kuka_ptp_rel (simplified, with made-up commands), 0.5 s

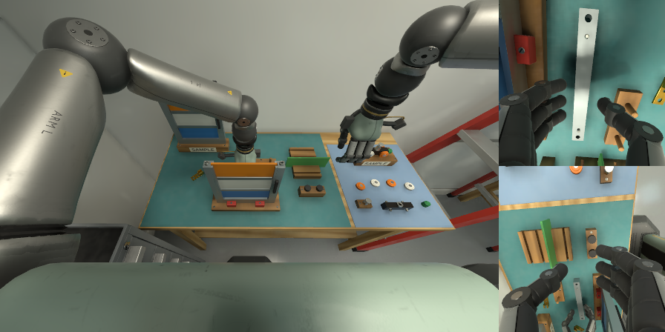R joints 138 50 -134 118 -73 24 -30, 466 -301 243, 0 0 -100, -100 0 0, 35, tips 0 -27 145, 23 26 147, 0 26 146, -23 26 146. L joints 107 6 -125 96 -56 13 1, 501 13 72, 0 0 -100, 100 3 0, 40, tips 0 29 145, 23 -28 147, 0 -28 146, -23 -27 146. Torso joints 714. Base. Head 0 55. Camera 127 -2 647, 57 0 -82, 0 -100 0

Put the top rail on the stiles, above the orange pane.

R: PTP_REL {A1 0.01, A2 0.02, A3 -0.03, A4 -0.03, A5 0.00, A6 0.01, A7 -0.05}
R: GRIP(35.6)
L: PTP_REL {A1 -3.08, A2 -0.85, A3 -1.34, A4 -1.95, A5 1.26, A6 -2.04, A7 -0.83}
L: GRIP(40.2)
